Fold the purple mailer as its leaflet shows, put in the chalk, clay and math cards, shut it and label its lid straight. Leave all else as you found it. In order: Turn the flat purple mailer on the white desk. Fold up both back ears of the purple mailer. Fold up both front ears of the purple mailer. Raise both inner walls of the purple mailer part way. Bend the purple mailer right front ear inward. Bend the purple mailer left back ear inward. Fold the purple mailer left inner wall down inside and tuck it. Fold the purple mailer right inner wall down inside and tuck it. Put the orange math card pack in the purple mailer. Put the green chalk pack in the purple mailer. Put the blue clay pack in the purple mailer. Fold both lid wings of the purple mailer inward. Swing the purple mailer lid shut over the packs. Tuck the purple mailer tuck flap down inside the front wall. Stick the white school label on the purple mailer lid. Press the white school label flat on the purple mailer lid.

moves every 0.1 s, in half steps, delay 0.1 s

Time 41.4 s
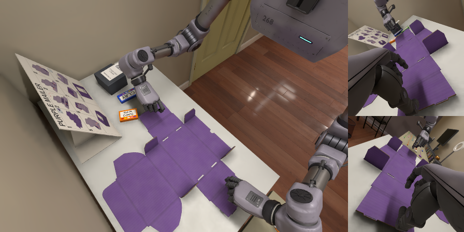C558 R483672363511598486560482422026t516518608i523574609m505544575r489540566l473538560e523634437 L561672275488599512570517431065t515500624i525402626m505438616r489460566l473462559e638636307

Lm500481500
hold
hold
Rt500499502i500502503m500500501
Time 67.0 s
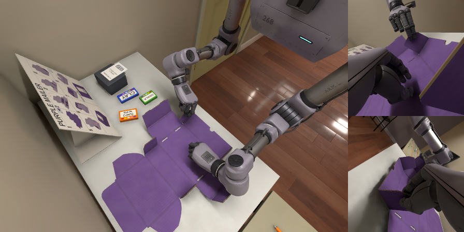C558 R519671358495594467566478428000t515541624i521553625m505553624r488541558l473539553e565639438 L529684316474591531558540430016t514469623i522438625m505438625r489460566l473463560e609639338

R475500477522504471500 Lt497517503
R469504472522504471500
R469506472519504476500 Lt498517503
R484504484510504486500
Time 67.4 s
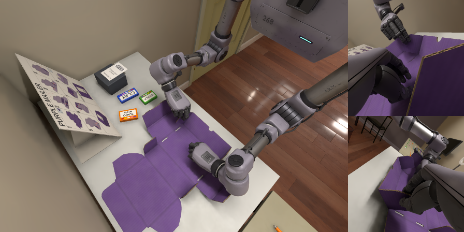C558 R514671353515597483559477423000t515541624i521553625m505553625r488542556l472539551e552641427 L529684316474592531558540429016t515468624i522438625m505438625r489460566l473463560e609639338

hold
hold
hold
R483514481506496492500t503524489i499487494m500488494r500501500l500501499
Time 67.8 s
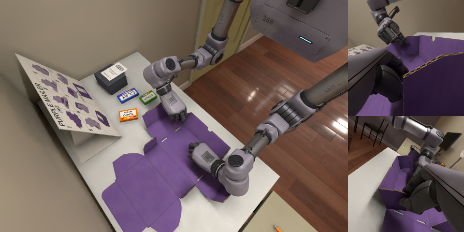C558 R513671352521597487557477421000t515541624i521553625m505553625r488542556l472539551e549641424 L529684316474592531558540429015t515468624i522438625m505438625r489460566l473463560e609639338

R468526462514490485500t503520492i499489495m500490495
R467536458511488488500t502516494i499490496m500491496
R476536468504490494500t502514495i499491496
R495512498498504505500t501512496i499491497m500491495
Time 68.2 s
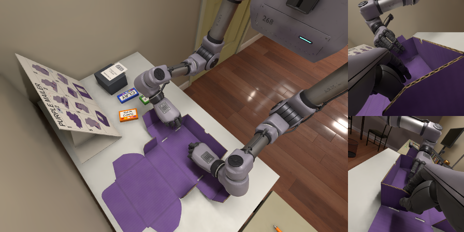C558 R508675346530595495560478423000t515541623i521553625m505554626r488543556l472540551e541640413 L529684316474592531558540429015t516468624i522438625m505438625r489460566l473463560e609639338

R514484523490516514500t501509497i499493498m500493496
R529472536485512518500t500504499i500498500m500498499 Lt496517502
R533476535483504518500t500501500i500501500m500501501 Lt496517502
R525486523488500515500t500500499m500501500
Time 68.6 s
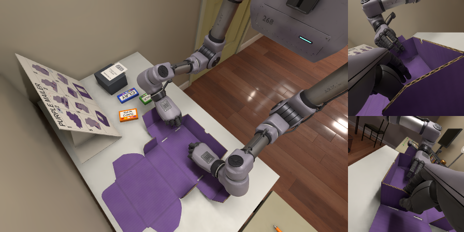C558 R509673348522597489557478421000t515540624i521554626m505553626r488543556l472540551e545641419 L529684316474591531558540429015t515468624i522438625m505438625r489460566l473463560e609639338

R515494512494500506500i500501499m500501500
R508498506495500504500t500500499i500501499m500501499 Lt497518502
R506498506t500498500i500503500m500504500
R504500505499500503500t500493500i501507500m500508499r500499503l500499502
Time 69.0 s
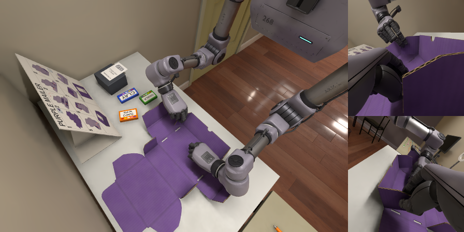C558 R513671351515597482558477422002t515539624i521555625m505555626r488543556l472540551e551641425 L529684316474591531558540429015t515468624i522438625m505438625r489460566l473463560e609639338

R501500502t500489500i501509500m500510499r500499505l500499504
Rt500487501i501511500m500510500r500499505l500499505
Rt500492501m500507500r500499506l500499505
Rr500499505l500499504
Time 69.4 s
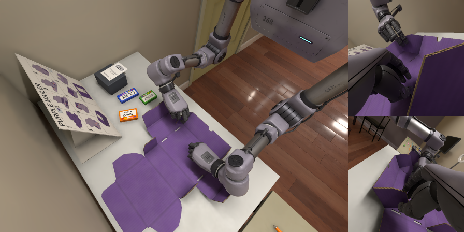C558 R513670352513597482559477422021t515529624i522564625m505565625r488542560l473539554e552641426 L529684316474591531558540430015t515468624i522438625m505438625r489460566l473463560e609639338

Rr500499504l500499504
R501490502 L501502502503500503500
R501472502 L496482499506500506500
R499454498499498498500 L495456480509498508500
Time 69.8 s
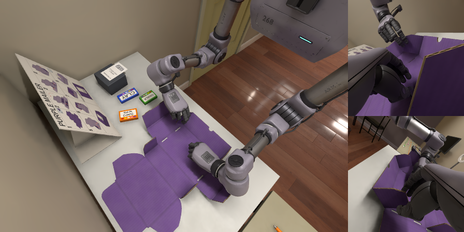C558 R513670352513597482559477422029t515525625i522569625m505569625r489540565l473538559e552641426 L529684317474591532558541430018t515470624i522438625m505438625r489460566l473463560e609639338

R497440492 L500434451509498508500t500505501
R496448482494496494500t500505500i500496500m500497500r500500501 L502424432508500506500t502489499
R495470468485492488500t500506500i500495500m500495500 L503428427510502503500t503485499
R493492456481490481500i500495500 L496442432507500496500t502490498i500497500m500497500
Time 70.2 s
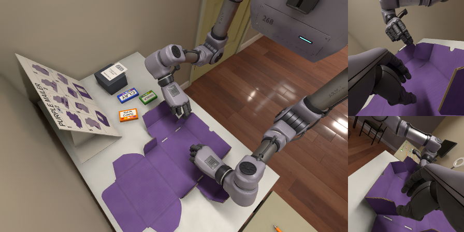C558 R513659350516597480559475424028t515526625i522568625m505569625r489540566l473538559e547641425 L529671308469588537557548433030t513482626i522438625m505438625r489460566l473463560e611639328

R493502448478490480500t500502500i500499500m500499500 L488460432504500488500
R495510449479492482500t500506498i500497499m500498499r500500499l500500499 L478478436503502478500
R502522449480492484500t500501500i500499500m500499500r500499500l500499500 L472492436500502468500
R509538453485494488500t500502500i500498500 L468500437499502465500
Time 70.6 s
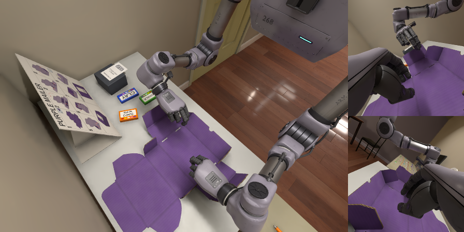C558 R512658339530590468560456433018t515531624i522564625m505565625r489540566l473538559e540640420 L527662293477589540560545434022t515472624i522435625m505435625r489460566l473463560e606635312

R521554457491496492500t500504499i500498500m500498500r500500498l500500499 L468504437499502465500
R528560465t500499500i500500501m500499500r500501500l500500501 L472504444497500467500
R526558470t500498500i500501500 L476502453497500472500
R515538482i500501500r500500501l500500501 L484502472498502482500
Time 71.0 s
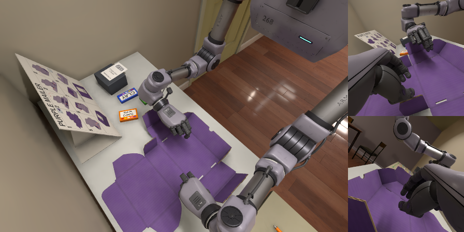C558 R516668329538585462559447439012t515535624i522561625m505562625r489540565l473538559e543640411 L521662280502592540569528433023t515472624i522435625m505435625r489460566l473463560e589622300

R508518493 L492502488
L499502498
R501500502
hold
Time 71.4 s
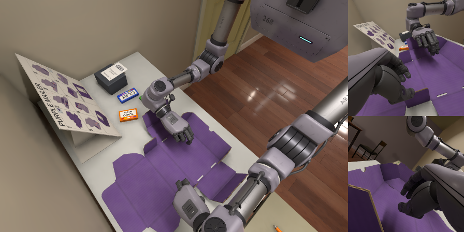C558 R518674327537585462559447439016t515532624i522562625m505563625r489540566l473538560e546640408 L519662276510591539571522433023t515472624i522435625m505435625r489460566l473463560e583616296

hold
hold
L499502503
hold
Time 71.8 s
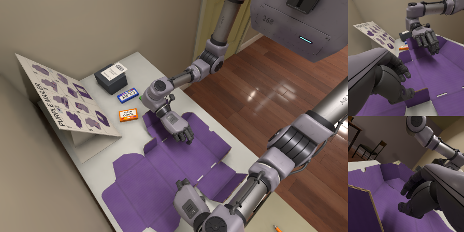C558 R518673327537585462559447439016t515532624i522562625m505563625r489540566l473538560e546640408 L519662276509592539571521433023t515472624i522435625m505435625r489460566l473463560e583616297

hold
hold
R509534489510502509500 L500524500t500499500i500501500m500502500
R518564479517502518500 L500546500i500499500m500501500
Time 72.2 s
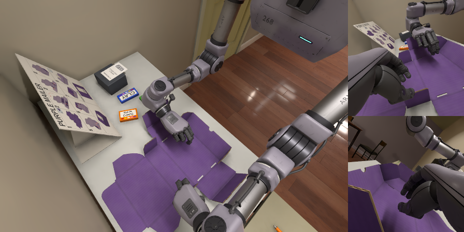C558 R518674327536586463560448438016t515532624i522562625m505563625r489540566l473538560e546640408 L518663276509592539571522433023t515472624i522435625m505435625r489460566l473463560e583616297

R518558483513500514500 L501554497t501493499i500502500m500503499r500500499l500500499
R506538494507500508500 L497550499t500499500i500500501m500502500r500499500l500499500
R496516501503500503500 L496530501t500499500i500500501m500501500r500499500
R501510502t499495501 Lt501493498i500504499m500504499r500500499l500500499
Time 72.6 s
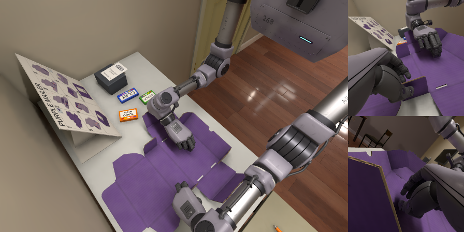C558 R520685324528591470563459434011t517537623i522562625m505563625r489540566l473538560e551639401 L518674276510591540571522433017t515469624i522435626m505437625r489460566l473462559e581613295

Rt498492502 Lt500500501i500502499m500501500r500501500l500501500
Rt497491503 Lt500497499i500504499m500502499
Rt497490503 Lt501491497i499506498m500505498r500500498l500500499
Rt497488503 Lt500499500i500501500m500502500r500500501l500499500
